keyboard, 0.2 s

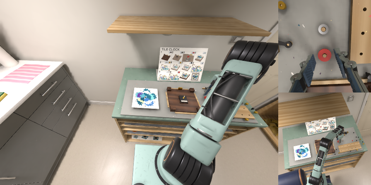R 553 582 463, 0 100 -1, 15 -1 -99, 46. Base. Camera 1490, 0 76 65, 100 0 0

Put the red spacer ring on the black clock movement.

> d1 f6
